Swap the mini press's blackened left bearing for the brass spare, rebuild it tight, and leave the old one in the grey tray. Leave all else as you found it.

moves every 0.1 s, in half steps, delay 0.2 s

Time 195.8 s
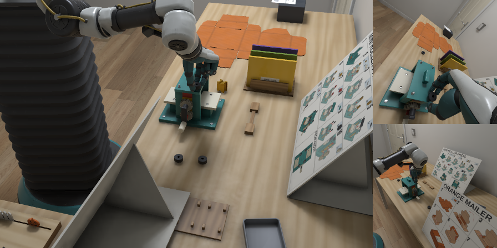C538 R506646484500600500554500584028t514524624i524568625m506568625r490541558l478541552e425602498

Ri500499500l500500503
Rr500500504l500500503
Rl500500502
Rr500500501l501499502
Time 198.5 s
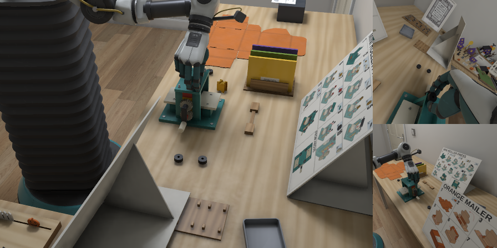C538 R507646484501600500450500413020t515527624i523562625m506563626r490540566l479539560e443600531

R496498505502478501500t500501500i500499500m500498499
R496498505502448501500t500508499i499497499m500494499r500500499l500500499
R497498503500432500500t501515496i499494497m500491497r500500497l500500497
R499498504500418500500t501518495i498491496m500490496l501500497
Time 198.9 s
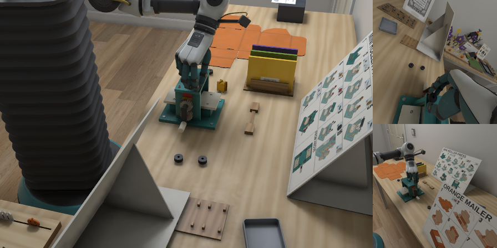C538 R507646484500600501449501414020t515526624i524561626m506562625r490540566l479539560e441604531

R499498504500404500500t501516495r500500497
R499496502500396500500i498490497m500490496r500500497l501501498
R498496501501390498500l500500498
R498496501501388498500r500500497l500500498
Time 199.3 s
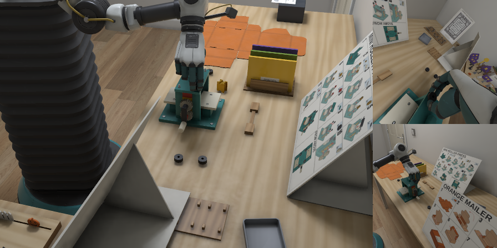C538 R506646484500600501511501401015t516530624i523560625m506560625r490540563l479539556e426619528

R497496503498388499500t501516495r500500497l500500498
R497498503500388500500
R497498503502390501500r500501498l500501498
R498496501502394499500
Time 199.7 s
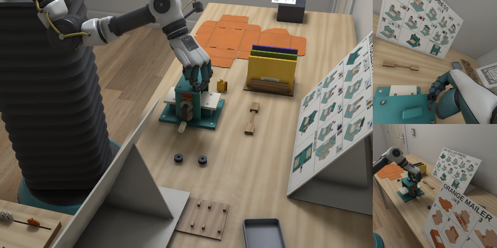C538 R507646484499600500575500434015t516530624i524560625m506560625r491540560l479539554e414624518

R498496501502396499500
R496498501502400501500r499501499l500501499
R496498501502402501500
R498496501502408501500
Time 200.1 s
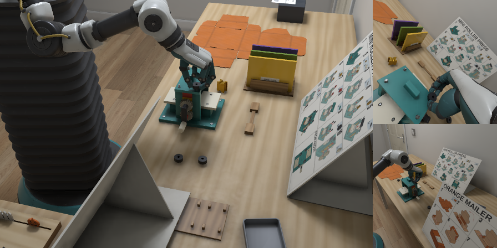C538 R507646484500600499600500508015t515530624i524560625m506560625r491541558l479540552e408618500

R496496499502412501500r500501499l500501499
R496496499502418501500
R496496501500446500500
hold
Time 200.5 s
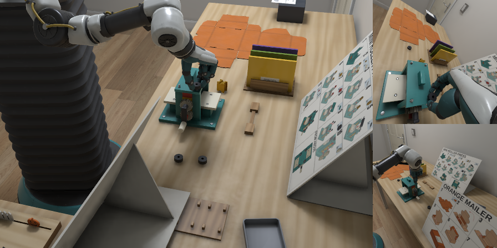C538 R507646484500600500566500575015t515530624i524560625m506560625r490542557l478542551e423604497

R496496501499496502500
hold
hold
R498484501
